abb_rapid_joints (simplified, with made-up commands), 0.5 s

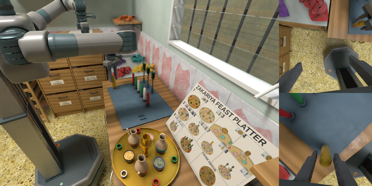R joints 90 16 -108 107 -96 73 -24, 519 -7 97, 0 0 -100, -90 -43 0, 44. L joints 114 47 -96 135 -71 87 -93, 415 198 325, 0 0 -100, 0 -100 0, 128. Torso joints 805. Base. Camera 204 -938 633, 42 70 -57, 86 -51 0
T_ROB_R: MoveAbsJ [89.9,16.1,-107.8,106.7,-95.5,73.2,-24.0], v10, fine, tool0;
T_ROB_R: g_MoveTo 43.9;
T_ROB_L: MoveAbsJ [113.5,47.0,-95.9,135.3,-70.8,86.9,-93.0], v10, fine, tool0;
T_ROB_L: g_MoveTo 128.0;
Set_torso [805.0];
Set_base [0.0,0.0,0.0];

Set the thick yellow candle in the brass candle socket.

T_ROB_R: MoveAbsJ [89.8,16.2,-107.8,106.5,-95.4,73.2,-24.2], v10, fine, tool0;
T_ROB_R: g_MoveTo 16.9;
T_ROB_L: MoveAbsJ [113.5,47.0,-95.9,135.2,-70.8,86.9,-93.1], v10, fine, tool0;
Set_base [0.2,0.1,0.0];
